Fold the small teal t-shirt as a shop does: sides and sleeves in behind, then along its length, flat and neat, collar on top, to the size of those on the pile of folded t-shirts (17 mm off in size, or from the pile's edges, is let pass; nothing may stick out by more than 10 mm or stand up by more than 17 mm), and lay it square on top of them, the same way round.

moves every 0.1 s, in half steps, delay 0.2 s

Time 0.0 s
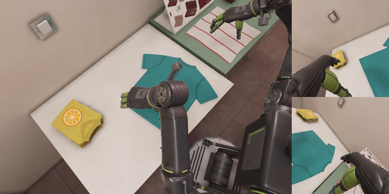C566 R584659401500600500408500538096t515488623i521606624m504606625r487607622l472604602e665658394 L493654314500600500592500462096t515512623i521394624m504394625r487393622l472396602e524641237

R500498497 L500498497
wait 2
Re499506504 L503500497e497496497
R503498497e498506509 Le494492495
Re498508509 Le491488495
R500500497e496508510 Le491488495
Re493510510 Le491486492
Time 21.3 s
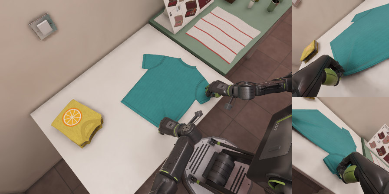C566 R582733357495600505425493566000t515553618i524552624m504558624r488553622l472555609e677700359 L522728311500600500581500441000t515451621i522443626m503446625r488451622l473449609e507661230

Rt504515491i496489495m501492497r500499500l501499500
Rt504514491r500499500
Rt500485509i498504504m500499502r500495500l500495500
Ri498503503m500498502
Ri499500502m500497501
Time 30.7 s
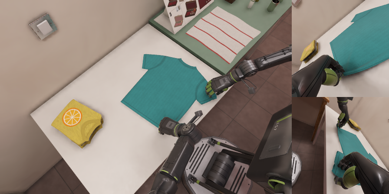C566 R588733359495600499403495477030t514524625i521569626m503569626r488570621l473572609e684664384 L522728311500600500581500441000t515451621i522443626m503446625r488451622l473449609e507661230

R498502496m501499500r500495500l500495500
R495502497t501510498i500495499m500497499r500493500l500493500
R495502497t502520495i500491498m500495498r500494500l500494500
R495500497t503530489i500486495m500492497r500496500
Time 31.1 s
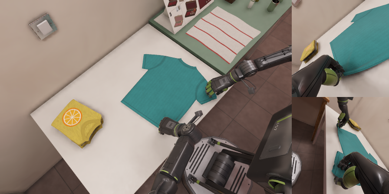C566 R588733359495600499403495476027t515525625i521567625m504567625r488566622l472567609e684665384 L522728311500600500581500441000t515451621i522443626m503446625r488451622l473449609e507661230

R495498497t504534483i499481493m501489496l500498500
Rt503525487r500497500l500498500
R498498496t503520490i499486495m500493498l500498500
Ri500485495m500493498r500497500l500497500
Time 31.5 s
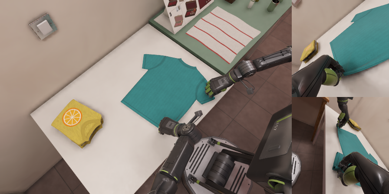C566 R586733359495600499403495477000t516546618i521559623m504560623r488562622l472564609e683667384 L521728311500600500581500441000t515451621i522443626m503446625r488451622l473449609e507661230

Rt503517492i500485495m500493498r500497500l500497500
Rt502512495i499487496m500494499r500497500l500497500
Rt501506498i499491497m500496499r500497500l500497500
Rt501502500i499493499m500497500
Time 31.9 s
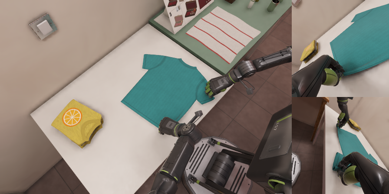C566 R586733359495600499403495477000t516546620i521560624m504559624r488557622l472559609e683667384 L522728311500600500581500441000t515451621i522443626m503446625r488451622l473449609e507661230

Rm500497499r500498500l500498500
Rt501504499i500492498
R501498498t501506498i500492497m500496499r500498500l500498500
hold
R499498497
Rt501507498
hold
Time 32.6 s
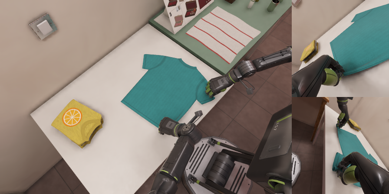C566 R586733359495600499403495477000t516545621i521559625m504558625r488554622l472556609e683667384 L522728311500600500581500441000t515451621i522443626m503446625r488451622l473449609e507661230

Ri499492497
Rm500496498r500499500
Rt501507497i499491497
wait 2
R498492499500502500500
R498486499499504497500
R497480501500504496500
R496478500502504497500
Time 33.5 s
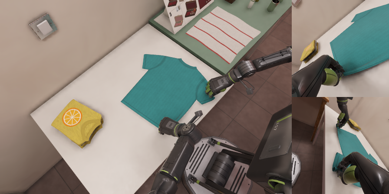C566 R586732359495600499403495478000t516545621i521559625m504558625r488553622l472556609e683667384 L522728311500600500581500441000t515451621i522443626m503446625r488451622l473449609e507661230

R496476500502506497500
R496476500502506497500
R496480500502504497500
R497484498499504497500
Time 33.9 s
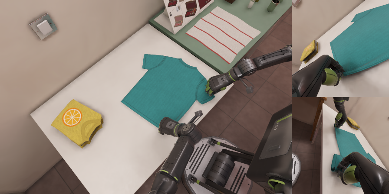C566 R585728359498600500402498481000t516545621i521559625m504557624r488553622l472556609e681667385 L522728311500600500581500441000t515451621i522443626m503446625r488451622l473449609e507661230

R498490499
hold
hold
hold
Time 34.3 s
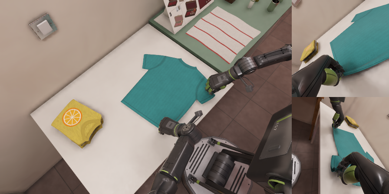C566 R584725359500600499401500484000t516545621i521559625m504557624r488553622l472556609e681668385 L522728311500600500581500441000t515451621i522443626m503446625r488451622l473449609e507661230

hold
R497488501497506501500 L499498497499500497500
R492480505494512503500 L497496498498500496500
R491476507491514504500 L496492500496500495500
R492476505489514503500 L497490501496500495500
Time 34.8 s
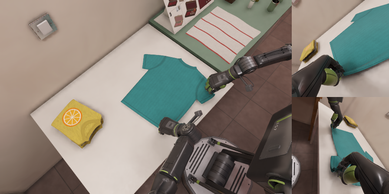C566 R583723360499600497401498488000t516545621i521558625m504557624r488553622l472556609e681667385 L521728311501600499580498441000t515451621i522443626m503446625r488451622l473449609e507660230

R490476506492516502500 L497490501496500495500
R490478506492516502500 L497490501496500495500
R489478507489514503500 L495490501498500496500
R488478509490514501500 L495490501498500496500
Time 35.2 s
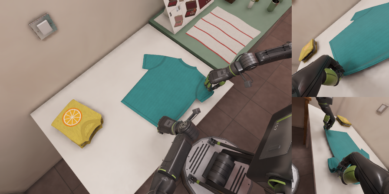C566 R581718362496599490400496500000t516545621i521558625m504557624r488553622l472556609e681666386 L521726312505600496580493441000t515451621i522443626m503446625r488451622l473449609e507658231

R486480508490514501500 L495492501496500495500
R486480508490514501500 L494492503496500495500
R485480510490514501500 L494492503498500496500
R484482511491512499500 L494492503499500495500
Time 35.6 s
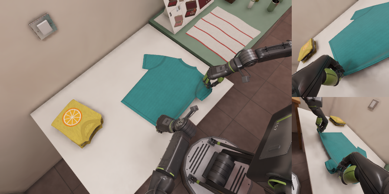C566 R578715364494598483401496509000t516545621i521558625m504557624r488553622l472556609e680666386 L519725313508599494580490441000t515451621i522443626m503446625r488451622l473449609e506657232

R484484511491512499500 L494492503497500494500
R481482512491514499500 L494492503496500495500
R481484512492514498500 L494494503496500495500
R481486512492514498500 L494494503496500495500
